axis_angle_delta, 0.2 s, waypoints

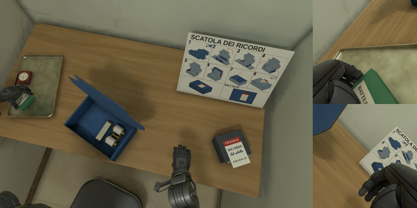R 492 -252 914, 19 7 -98, 92 34 21, 26, tips 12 20 105, 18 58 105, 3 59 105, -11 59 102, -23 61 92. L 434 500 828, 1 -5 -100, -98 18 -2, 80, tips 12 9 104, 18 -84 105, 3 -83 105, -10 -83 102, -23 -78 91. Base. Camera 384 -226 1769, 30 15 -94, 43 -90 -1

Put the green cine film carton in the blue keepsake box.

right position: 0.0 0.0 0.0; gripper: 2.6; thumb: 0.0 0.0 0.0; middle: 0.0 0.1 -0.1; ring: 0.0 0.1 -0.1; little: 0.0 0.0 0.0
left position: 0.4 -2.3 1.1; gripper: 6.4; thumb: 0.0 -1.5 0.2; index: 0.0 0.7 0.1; middle: 0.0 0.5 0.0; ring: 0.1 0.3 0.0; little: 0.0 -0.1 0.0
base: 0.0 0.0 0.0
